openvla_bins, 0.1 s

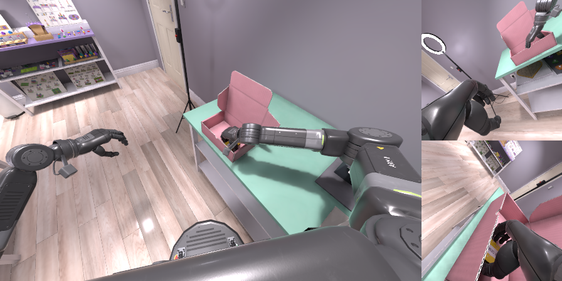R 96 20 708, 16 50 85, -61 -63 49, 59, tips 15 10 124, 21 84 126, 4 83 126, -12 82 122, -28 84 110. L -360 30 557, 18 35 92, -50 84 -22, 34, tips 15 -22 124, 21 -71 125, 4 -72 125, -12 -72 121, -28 -74 110. Base. Head -10 50. Camera 1389, 1 -62 -79

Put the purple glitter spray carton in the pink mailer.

128 128 128 128 128 128 159 128 128 128 128 128 128 128 128 128 128 128 128 128 128 128 128 128 128 128 128 128 91 128 128 128 128 128 128 128 128 128 128 128 128 128 128 128 128 128 128 128 128
